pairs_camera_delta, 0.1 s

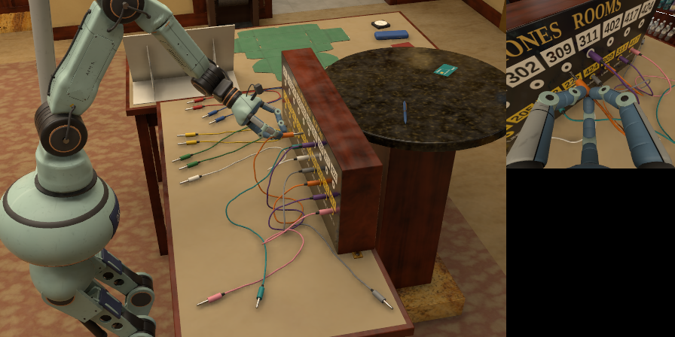R 71 -97 1667, 79 61 -3, -61 77 -19, 6, tips 0 -16 147, 8 1 144, -9 2 145. Base. Camera 1085, -4 -81 -58

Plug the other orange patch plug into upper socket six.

position x=+3 y=+2 z=-1 rotation rx=+0.1 ry=+0.3 rz=-0.2 grip=-6 thumb thumb_x=+0 thumb_y=+1 thumb_z=+0 index index_x=-13 index_y=-3 index_z=-7 middle middle_x=+14 middle_y=-3 middle_z=-7 | base forward=+0 left=+0 turn_left=+0.0
